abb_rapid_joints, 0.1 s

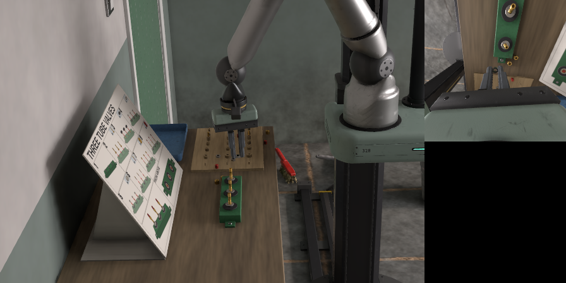R joints 57 24 -17 129 17 30 -99, 161 -359 83, 2 3 -100, 19 -98 -3, 11. Torso joints 522. Base. Camera 1824 -294 893, -90 -7 -42, -5 100 -6
MoveAbsJ [57.0,24.0,-17.4,129.3,17.4,30.2,-99.0], vmax, fine, tool0;
g_MoveTo 11.2;
Set_torso [521.8];
Set_base [0.0,0.0,0.0];

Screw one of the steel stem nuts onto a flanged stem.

MoveAbsJ [58.3,26.4,-11.5,122.9,16.7,36.9,-106.9], vmax, fine, tool0;
g_MoveTo 0.0;
Set_base [0.1,0.1,0.0];
